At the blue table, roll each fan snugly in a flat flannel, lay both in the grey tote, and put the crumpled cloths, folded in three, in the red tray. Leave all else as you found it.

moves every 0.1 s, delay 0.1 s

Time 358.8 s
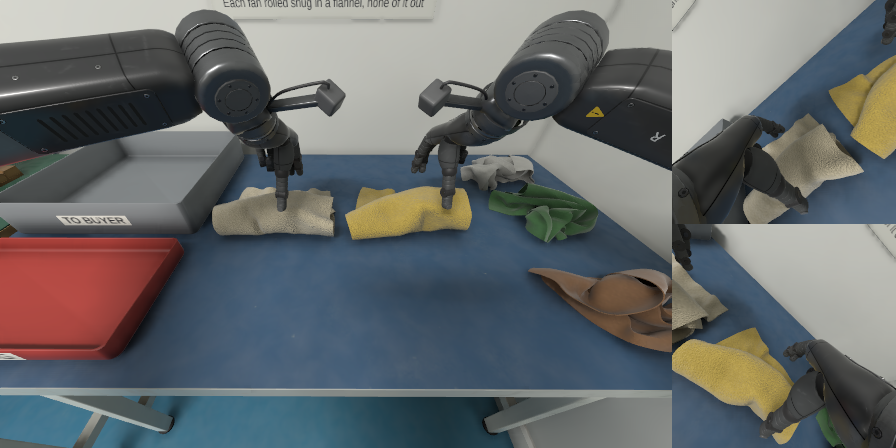C542 R545561345500600500485500599096t515488623i524605624m507607625r490540566l479539559e608528270 L479561344500600499494499400096t515512623i524395625m506394626r490460566l478461560e411517276 E500520

R499518499 L499518498
R499518499 L499519499e500506503
R500519499 L499519499
R500517499 L500518499
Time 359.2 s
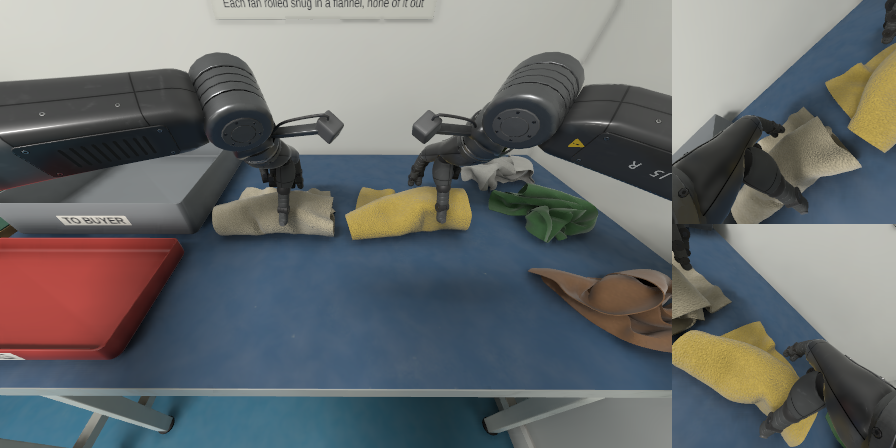C542 R545568345500600500485500599096t515488623i524605624m507607625r490540566l479539559e609531270 L479569344500600499494499400096t515512623i524395625m506394626r490460566l478461560e410520276 E500520

R500516499 L500515499
R499511499 L500511499
R499506499 L499505499
hold
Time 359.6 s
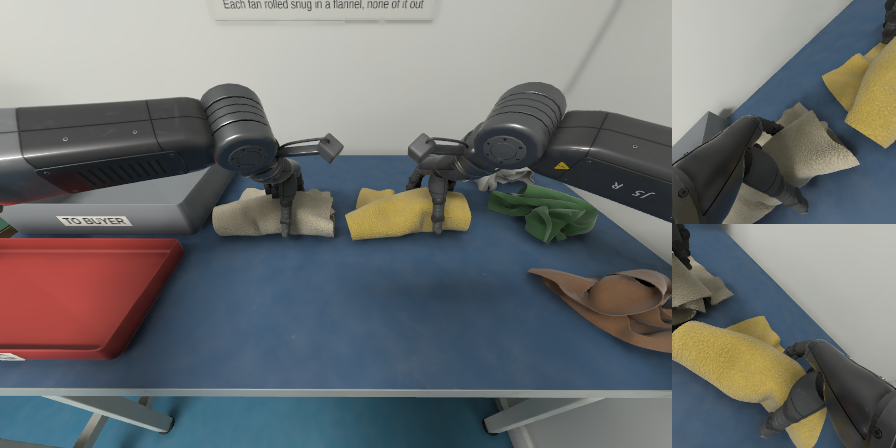C542 R545574346500600501485499599096t515488623i524605624m507607625r490540566l479539559e610534270 L479574344500600499494499400096t515512623i524395625m506394626r490460566l478461560e409522277 E500520

Rr499500501
hold
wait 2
Ri500499501m500499500 Lt500498501i500501501m500501500
R500500499499500501500t500505501i500490501m500494500 Lt500494502i500506501m500505500
